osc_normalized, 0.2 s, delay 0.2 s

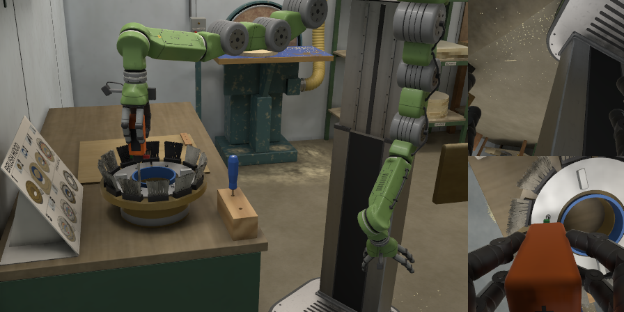R 714 -253 1115, 4 1 -100, -74 -67 -3, 35, tips 17 -25 146, 18 25 145, -18 26 145, -18 -24 145. L 86 214 644, -53 0 -85, 37 -90 -23, 126, tips 18 74 147, 18 -74 147, -18 -74 147, -18 74 147. Base. Camera 1439 841 1577, -66 -65 -37, -71 70 2

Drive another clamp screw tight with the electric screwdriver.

[0.008, 0.000, 0.028, 0.000, 0.007, 0.050, 0.68, 0.000, 0.000, 0.000, 0.000, 0.000, 0.000, 0.000, 0.000, 0.000, 0.000, 0.000, 0.000, 0.000, 0.000, 0.000, 0.000, 0.000, 0.000, -1.00, 0.000, 0.000, 0.000, 0.000, 0.000, 0.000, 0.000, 0.000, 0.000, 0.000, 0.000, 0.000, 0.000, 0.000, 0.000]
